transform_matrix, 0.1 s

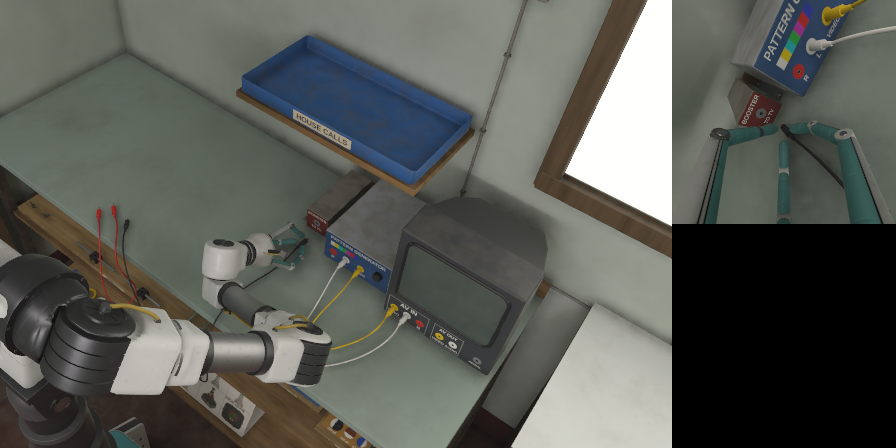R 687 -80 23, 85 -11 -51, -51 6 -86, 22, tips 0 -17 200, 15 8 199, -15 8 200. Base. Camera -183 -690 1283, 58 34 -74, 57 -81 8
matrix: -0.123 -0.511 0.851 0.687 -0.992 0.059 -0.108 -0.080 0.005 -0.858 -0.514 0.023; gripper: 0.022; thumb: 0.000 -0.017 0.200; index: 0.015 0.008 0.199; middle: -0.015 0.008 0.200
base: 0.000 0.000 0.000

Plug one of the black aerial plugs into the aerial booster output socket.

matrix: -0.123 -0.504 0.855 0.689 -0.992 0.061 -0.107 -0.081 0.002 -0.861 -0.508 0.012
